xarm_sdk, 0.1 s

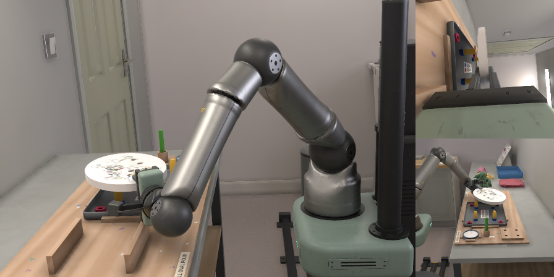R 495 222 931, 47 -88 -3, 1 -3 100, 17. Base. Camera 226 1272 1317, 10 -96 -26, -99 -8 -7
arm.set_servo_cartesian([495.5, 222.4, 931.0, 91.6, -0.1, 28.1])
arm.set_gripper_position(130)
base.move(0.0, 0.0, 0.0)

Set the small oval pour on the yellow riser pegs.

arm.set_servo_cartesian([503.0, 196.3, 930.4, 90.7, -0.2, 19.1])
arm.set_gripper_position(2)
